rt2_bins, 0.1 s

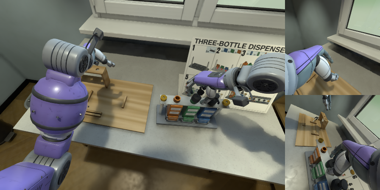R 439 -183 169, 1 1 -100, 73 68 1, 38, tips 15 20 124, 24 73 125, 6 74 126, -10 40 65. L 538 157 244, 44 -44 -78, -71 -71 0, 27, tips 15 -18 124, 15 -76 126, 7 -44 74, -10 -40 66. Base. Head 3 54. Camera 148 4 573, 58 3 -81, 5 -100 0

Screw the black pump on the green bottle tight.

0 128 128 135 128 128 128 152 128 128 128 128 128 128 128 128 128 128 128 128 128 128 128 128 128 128 185 128 128 128 128 128 128 128 128 128 128 128 128 128 128 128 128 128
